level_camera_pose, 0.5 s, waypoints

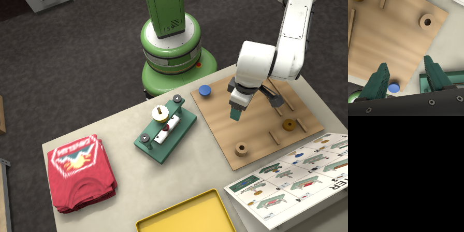R 135 688 368, 0 100 0, -53 0 -85, 64. Base. Camera 1660, -9 89 45, 99 10 0
R534672342500600500447500415064 B500500500

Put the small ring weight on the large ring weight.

R578697342500600500472500404064
